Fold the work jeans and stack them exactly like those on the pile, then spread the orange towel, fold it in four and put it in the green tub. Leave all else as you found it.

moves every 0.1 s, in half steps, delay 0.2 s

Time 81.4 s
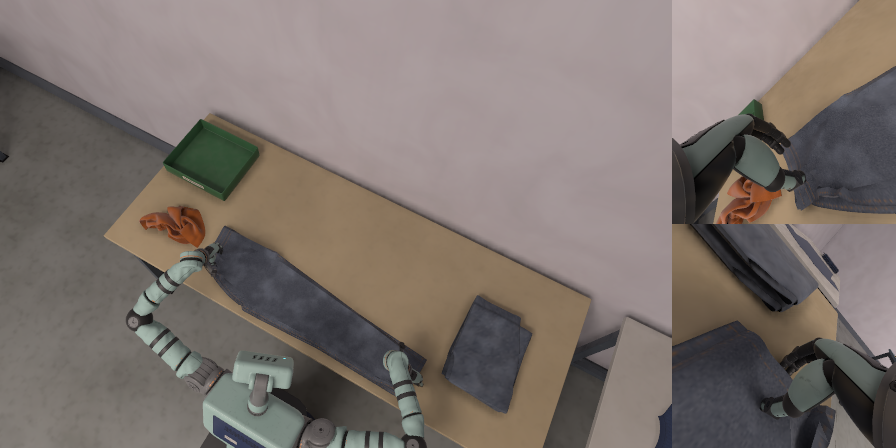C564 R585982318494600503587507452040t513512605i518564605m504564605e573924255 L393935424501600500468501405036t513485605i517436605m503436605e334922358

R494502501m500495500
R494502501t500505500i500494500m500495500
Rt500505500i500494500m500495500
R496504499t500504500i500494500m500495500
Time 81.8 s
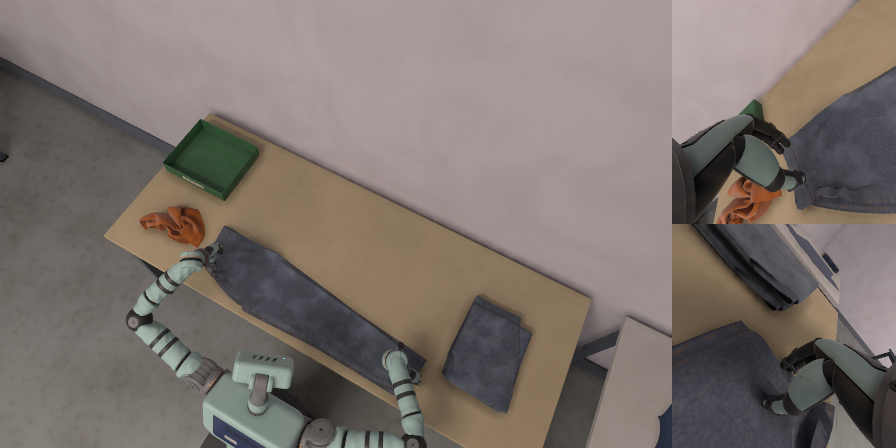C564 R583982319494600504587507452030t513516604i518559606m504558605e573924255 L393935424501600500468501405036t513485605i517436605m503436605e334922358

R494504499t500505500i500493500m500495500
R494502501t500505500i500493500m500494500
R496502501t500505500i500492500m500494500
R496504501t500505500i500491499m500494499
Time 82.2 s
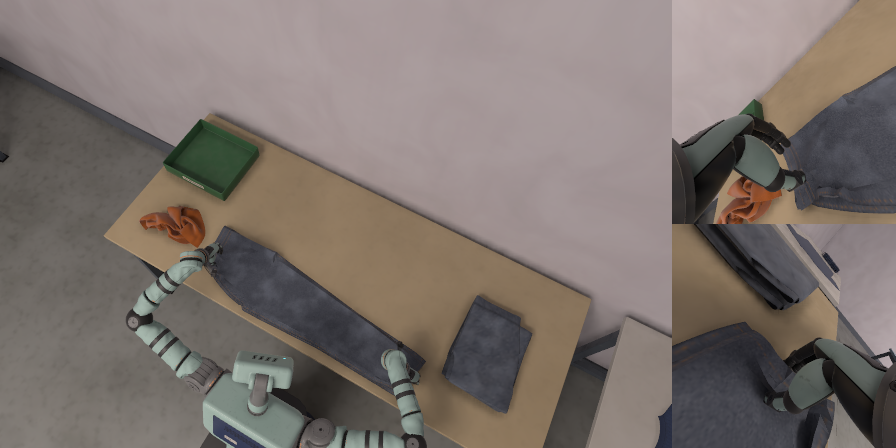C564 R582982319494600504587507452020t513520605i518553606m504553606e573925256 L393935424501600500468501405036t513485605i517436605m503436605e334922358

R494504501t500506500i500490499m500493499
R494504501t500502499i500493498m500493499
R494504501i500497499m500494500
Rm500493499
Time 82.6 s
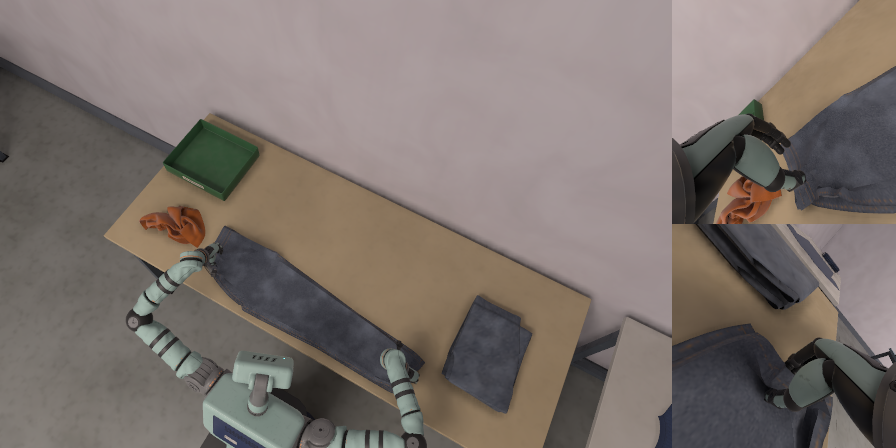C564 R582982320494600504587507452012t513522605i518545606m504547606e573925256 L393935424501600500468501405036t513485605i517436605m503436605e334921358

R498502500t500501500m500493499
R498502498m500492498
R498504498t501513498i499490497m500494497
Rt502525492i498483493m501491494
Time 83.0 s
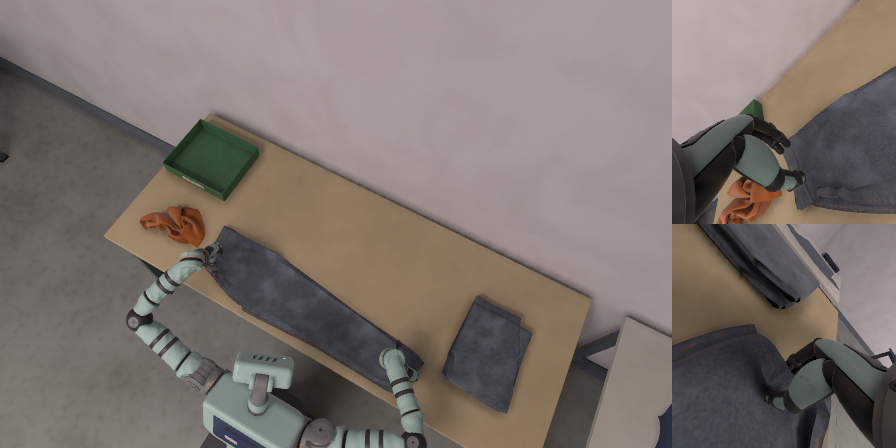C564 R581982320494600504587507452012t513520604i518545606m503543607e573925257 L393935424501600500468501405036t513485605i517436605m503436605e334922358

Rt503533486i497478489m502488492
Rt503532487
Rt503531487
Rt503531486i497480489m502489494
